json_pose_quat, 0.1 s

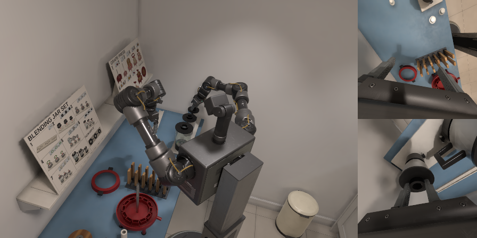R 658 -488 142, 34 2 -94, -7 100 0, 37. L 477 83 342, 0 0 -100, -100 5 0, 110. Base. Camera -523 870 1364, 56 -57 -60, -65 -75 10
{"right": {"position": [0.658, -0.488, 0.142], "rotation": [0.175, -0.036, 0.984, 0.005], "gripper": 0.037}, "left": {"position": [0.477, 0.083, 0.342], "rotation": [0.000, 0.689, -0.724, 0.003], "gripper": 0.110}, "base": [0.000, 0.000, 0.000]}

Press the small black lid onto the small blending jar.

{"right": {"position": [0.658, -0.488, 0.134], "rotation": [0.172, -0.036, 0.984, 0.006], "gripper": 0.027}, "left": {"position": [0.478, 0.082, 0.341]}}
